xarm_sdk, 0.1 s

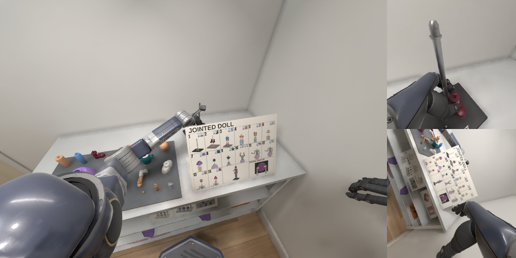R 358 -363 253, 30 -17 -94, 51 86 0, 96, tips 15 -12 123, 21 106 124, 4 106 125, -13 107 122, -28 104 102. L 707 211 67, 32 -45 -84, -81 -58 0, 15, tips 15 -29 124, 24 -60 126, 7 -59 125, -10 -43 56, -22 -42 51. Base. Camera 111 29 609, 69 27 -68, 36 -93 0
right.set_servo_cartesian([358.2, -363.2, 253.4, 179.8, 20.0, 149.6])
right.set_gripper_position(850)
right.move_thumb(14.9, -12.1, 123.1)
right.move_index(21.1, 105.7, 124.2)
right.move_middle(4.0, 106.3, 125.3)
right.move_ring(-12.5, 106.7, 121.6)
right.move_little(-28.1, 104.4, 102.2)
left.set_servo_cartesian([706.5, 211.2, 67.3, -180.0, -33.3, -54.4])
left.set_gripper_position(133)
left.move_thumb(14.9, -29.5, 124.2)
left.move_index(24.5, -60.2, 125.6)
left.move_middle(6.6, -58.9, 125.2)
left.move_ring(-10.1, -42.7, 56.1)
left.move_little(-21.8, -41.6, 50.9)
base.move(0.0, 0.0, 0.0)

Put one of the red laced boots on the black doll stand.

right.set_servo_cartesian([358.4, -363.2, 253.4, 179.8, 20.0, 149.6])
right.move_thumb(14.9, -12.0, 123.1)
left.set_servo_cartesian([706.4, 210.4, 64.6, -180.0, -33.2, -54.9])
left.set_gripper_position(2)
left.move_thumb(18.2, -44.7, 119.5)
left.move_index(22.5, -50.3, 122.2)
left.move_middle(6.0, -54.4, 123.3)
left.move_ring(-10.3, -43.0, 56.0)
left.move_little(-21.4, -41.6, 50.8)
base.move(-0.1, -0.1, 0.0)
